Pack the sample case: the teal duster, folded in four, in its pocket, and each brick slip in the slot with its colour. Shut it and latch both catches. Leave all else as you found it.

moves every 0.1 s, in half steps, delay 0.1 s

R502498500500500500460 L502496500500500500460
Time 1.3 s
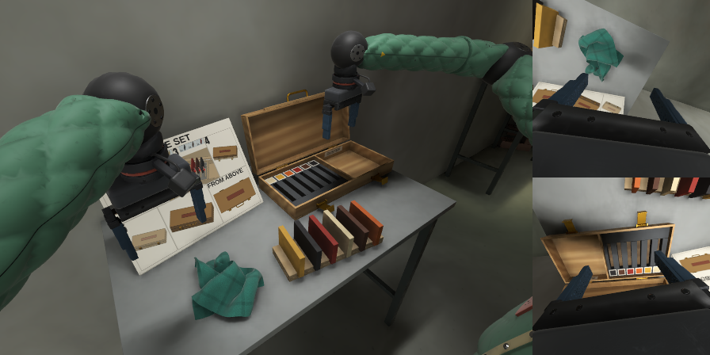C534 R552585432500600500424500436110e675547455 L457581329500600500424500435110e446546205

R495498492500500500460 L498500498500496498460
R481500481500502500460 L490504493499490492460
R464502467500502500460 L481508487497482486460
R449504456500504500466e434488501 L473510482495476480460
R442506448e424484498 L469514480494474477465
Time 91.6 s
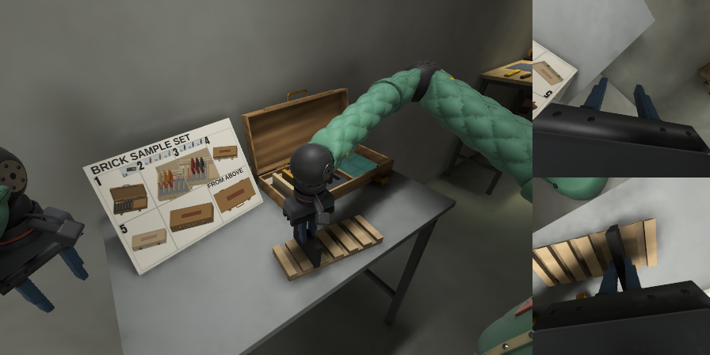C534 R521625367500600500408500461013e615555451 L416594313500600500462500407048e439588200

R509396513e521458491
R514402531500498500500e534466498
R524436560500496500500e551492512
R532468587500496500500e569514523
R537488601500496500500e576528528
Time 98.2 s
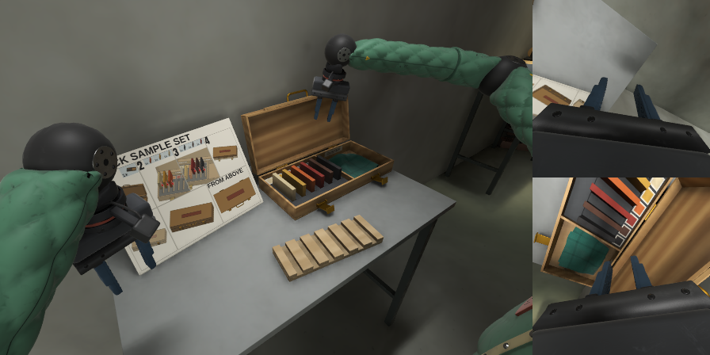C534 R545587466485598510403483520033e678556457 L444591317500600500436500423048e438588203

R493458518503536510500 L540492505500510500500
R493458518501536510500 L538492505500512498500
R493458518501536508500 L538492505500512498500
R493458518503536508500 L538494505500510500500
R493458518503536510500e480476495 L538494505500510500500e495494518
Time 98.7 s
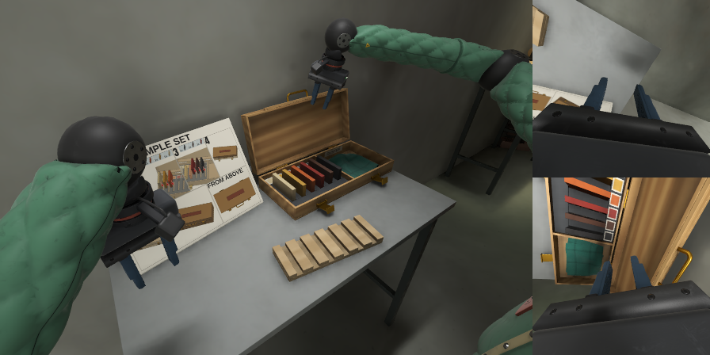C534 R543577471481597518417475550033e676552456 L454590319500600500428500430048e437588206

R493460518501536510500 L538494505500512500500e495488514
R490456521501536508500 L542492505500512500500e497478516
R486458529503536508500 L544494505500512500500e495484514
R472468550503530508500 L546494505500514500500e494490526
R457474573502522506500 L548492507500516500500
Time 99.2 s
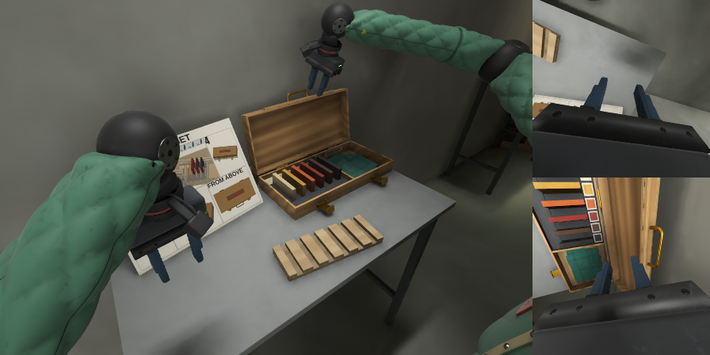C534 R538566478481594527442467575033e670544454 L465589320500600500421500439048e436583209

R456492577502514504500 L544494505500512500500
R463498565 L532494504500508500500
R479500539 L520494501500506500500
R493498514
hold
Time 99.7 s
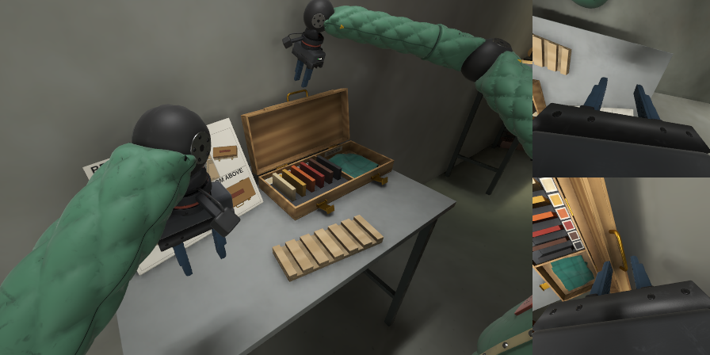C534 R529564493481594529450466579033e660544455 L472589322500600500415500447048e436583212

R504496498500500500500
hold
L502498500
hold
R504502500
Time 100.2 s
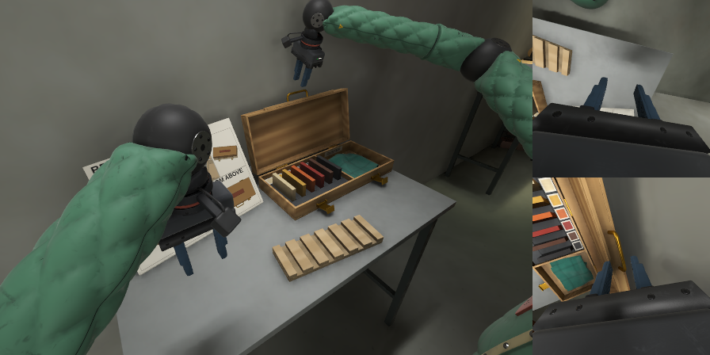C534 R529564493481594529450466579033e660544455 L472589321500600500415500447048e436583212

R502514504
R497526510
R495536512
R495540512
R497538512
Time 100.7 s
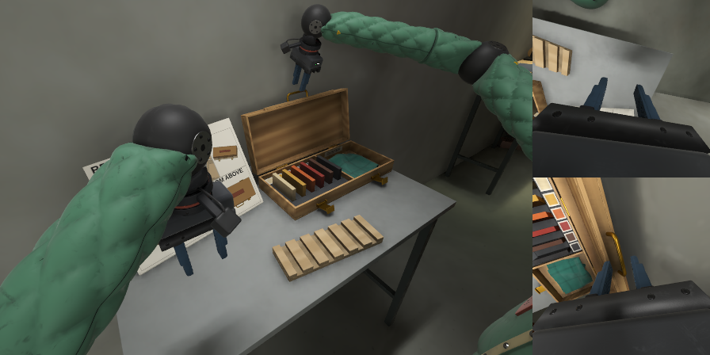C534 R528569495481594529450466579033e659546455 L472589321500600500415500447048e436583212

R497528510
R500512504
R502502500500500500478
hold
hold
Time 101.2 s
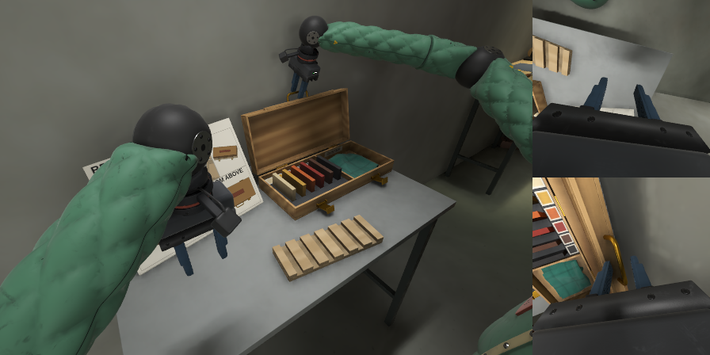C534 R527575497481594529450466579025e659549456 L473589321500600500415500447048e436583212

hold
hold
R513492485502500502500 L512498507
R525486466504500502500e518496497 L522504522e492494531
R540482445504500502500e538492497 L536508535e493482542
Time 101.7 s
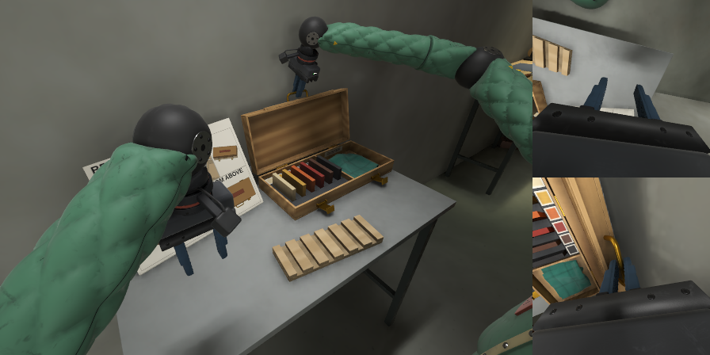C534 R528575495481594530450465579012e662549456 L473589323500600500415500447048e435582214

R549482427504500504500e548496496 L541510541e488480551
R556490418506500504500e552500496 L541510543
R556496416506500502500 L541512543
R554504416504500502500 L539510543
R552512418504500504500 L539512543
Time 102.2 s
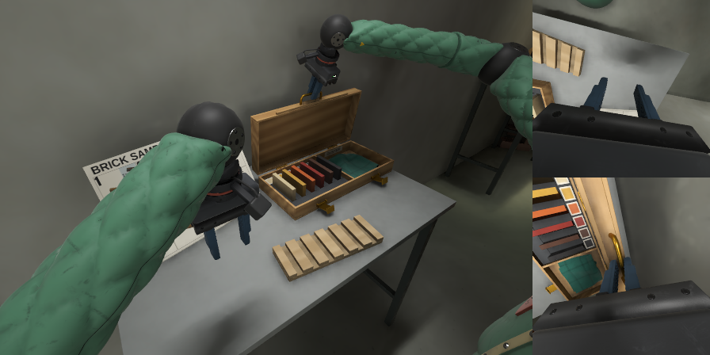C534 R539573478478591534451459577012e675548455 L482592332500600500416499447048e433579225

R552522420506500504500 L541512543
R552530420506500504500e544514495 L541512543
R552536422506500502500e542514495 L541512543
R549542427504500502500e536518497 L539512541e498490560
R545554427504500502500e534524498 L539512543e500472554
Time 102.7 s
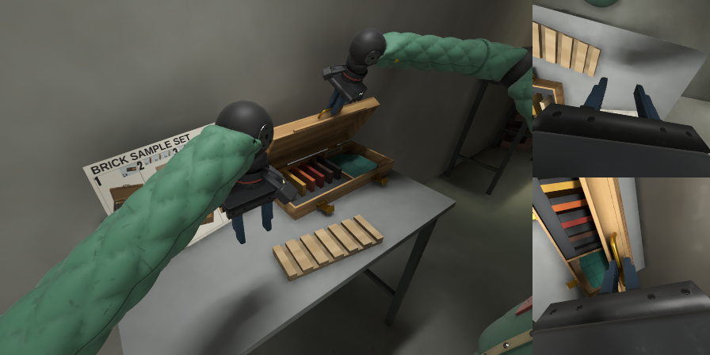C534 R552579457475588539453453575012e690551453 L492596344500600500415499447048e431578241

R543558433506500504500e530526500 L539510543e504472554
R539564437506500504500e526530502 L541510541
R534568444504500504500e520528501 L539512541
R532578448504500502500 L539514541
R529580454506500502500 L539512541
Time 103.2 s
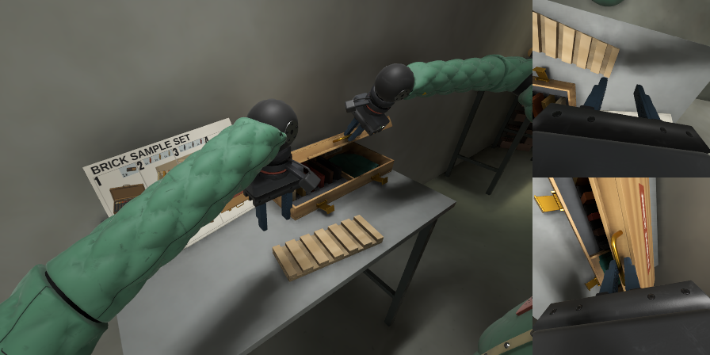C534 R563596440472585544455448572012e699557452 L502600356499600500416499446048e432573256

R525582460506500504500 L537510541
R518578469506500504500 L535510539
R514564477e499528508 L534510535
R507542484504498500500e496514506 L530510530
R505528490 L528508528
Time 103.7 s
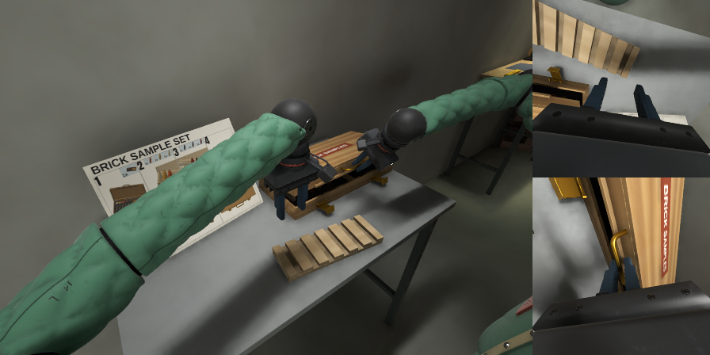C534 R569617431469582547456443570012e702566453 L512603367499600500415499447048e433572272

R503524490502500502500 L526508526
R502522494 L522506524
R502520494 L517504517
R500516494502500500500 L513502511
R500512496
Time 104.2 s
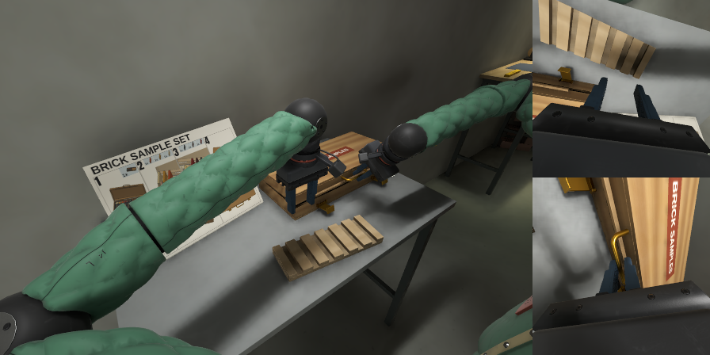C534 R570625429468581549456442569012e702570454 L519606374500600500415499447048e436573283

R500508496 L502498500
R500506496 Le500500502
R500504498502500502500
R500500498
hold
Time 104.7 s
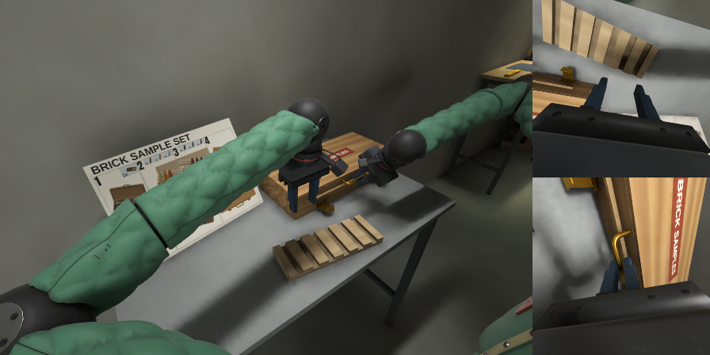C534 R570628429468581549457441568012e701571454 L519606375500600500415500447048e436572284

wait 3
L500498496
R498496496 L498498496
L498498496
L498498496
hold
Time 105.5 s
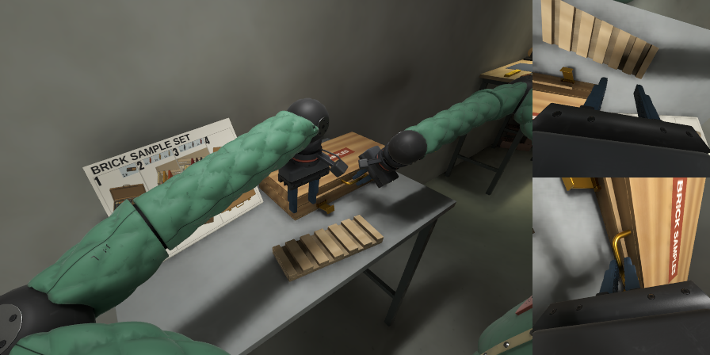C534 R570628429467581550457441568012e701571454 L519606375500600500415500447048e436572283

hold
R500498496500500500510
hold
hold
R498496498
R500494496498500498500
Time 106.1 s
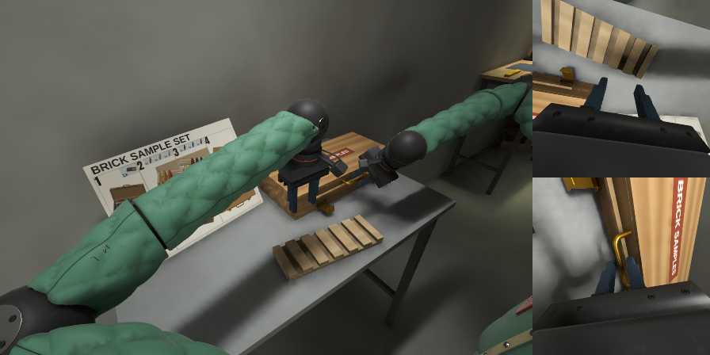C534 R570628429467581549457441568022e701571454 L519606375500600500415500447048e436572283

R505486490492500493500
R507476484485500491500
R509468481479500486500
R514466479477498484526e498476496 L502498498
R517470485481490485500 L508500505
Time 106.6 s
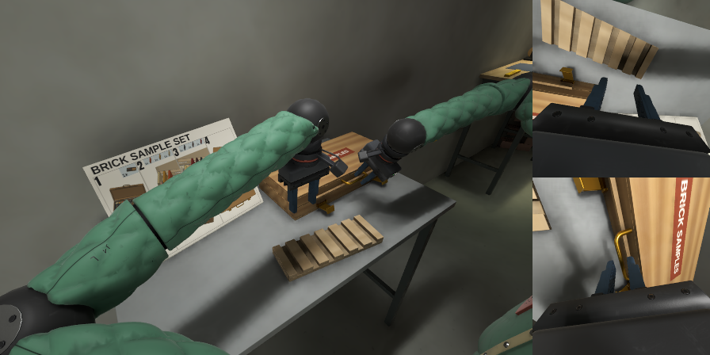C534 R572623426474588539452453574022e701568454 L519606375500600500415500447048e436572283

R521476491485480485500 L513502511
R522486504491470485500 L519504519
R521492510495466488500 L522506522
R521496510497464490500 L522506522
R521496510499464490500 L522506522
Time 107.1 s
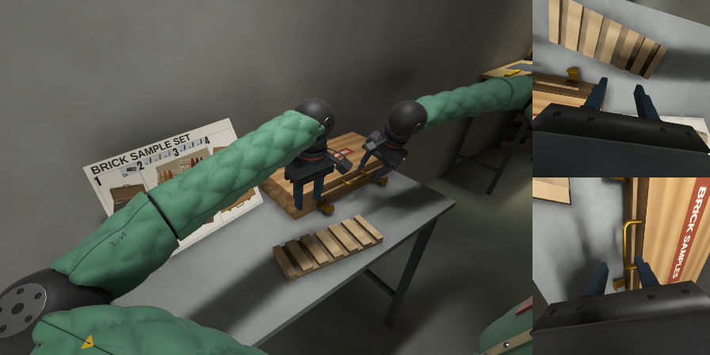C534 R578620427479595524429468563048e709568451 L524608380500600500415499447048e438573291

R521496510499462490500 L522506522
R521494510499464490500e527508492 L522506522
R521494510499464492500e523506490 L522506522
R521494510499464492500e519510491 L522506522
R523496510497464490500e519512493 L522508524
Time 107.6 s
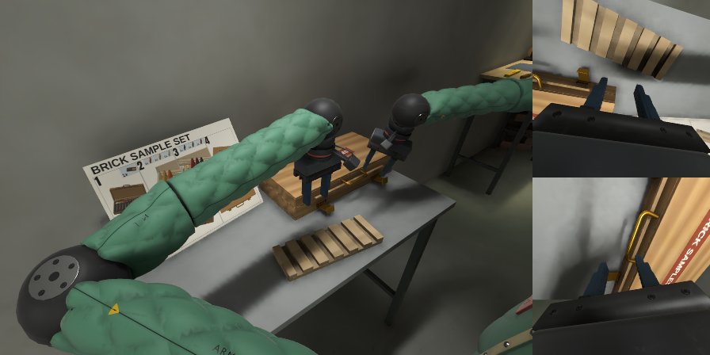C534 R583619430479596517411474538048e716570448 L529610386500600500415499447048e440573298

R523494512497464490500e515506493 L522506524
R523496512499464490500 L522506522
R523496510499464490500 L522506522
R523494510499464490500 L522506522
R523494512499464490500 L524506522
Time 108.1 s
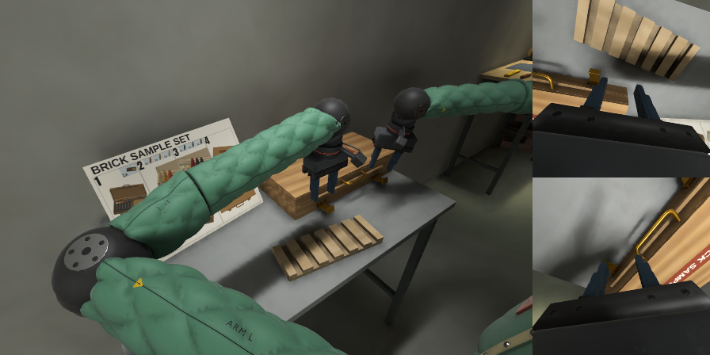C534 R589619433484598508402484507048e722572446 L535612393500600500415499447048e444573306

R523494512499464490500 L524506522e516504533
R523494510497464490500 L522506524e518500533
R523494510497464490500 L522506522
R523494512499464490500 L522506522
R523494512499462490500 L522506522
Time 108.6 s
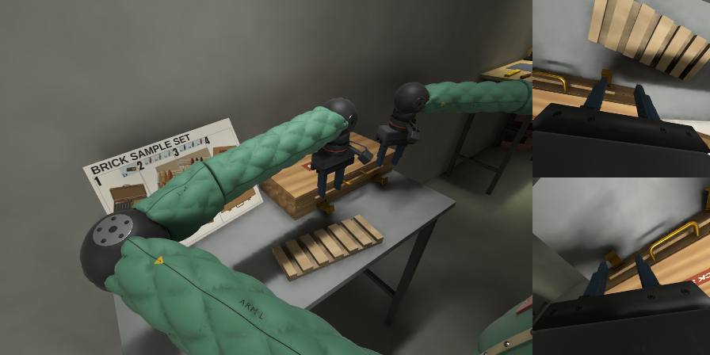C534 R596618437492600502404493471048e725574444 L542615400500600500415499447048e449573316

R523502512499464490500 L522512522
R523524512499466490500 L522534522
R519544509499472492500e502510500 L517554517
R510554505500482494500 L511560509
R502546498 L502550500
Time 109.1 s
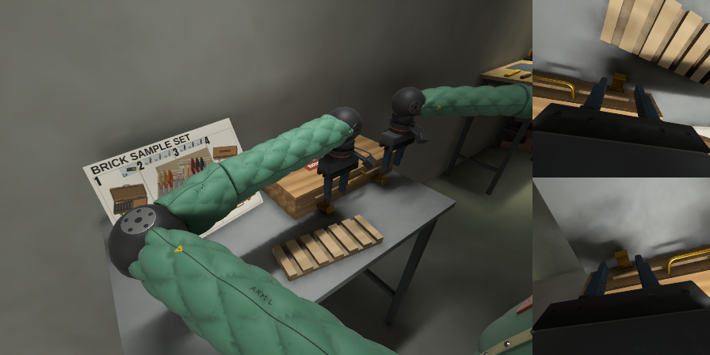C534 R601626440499600499415499447048e727576443 L547625405499600500415499447048e452579323

R500526496 L500528496
L500506498
R500498498500500500500
R500498498
R500502498 L500502498
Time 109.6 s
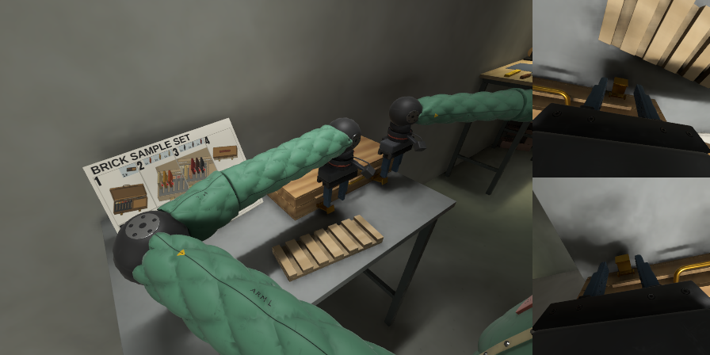C534 R601630440500600499416499446048e727578443 L547629405500600500415500447048e452581323

R500512498 L498514498
R500524498 L498524498
R500534498 L500534496
R498536496 L500538496
R500534496 L500536498
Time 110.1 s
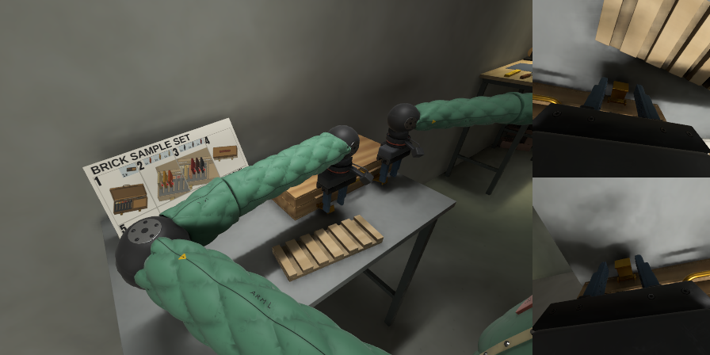C534 R601636440500600499416499446048e727579444 L547636405500600500415500447048e452584323

R500526498 L500526498e500516502
R500512498
L500502496
R500496496500500500479 L500498498500500500479
hold
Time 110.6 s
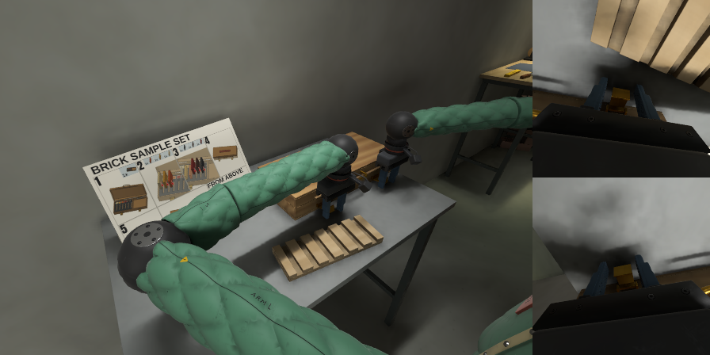C534 R601641440500600499416499446048e727581444 L547641405500600500415500447048e452587323

hold
hold
L502496498
R498488498 L500488498
R498474500 L500476500
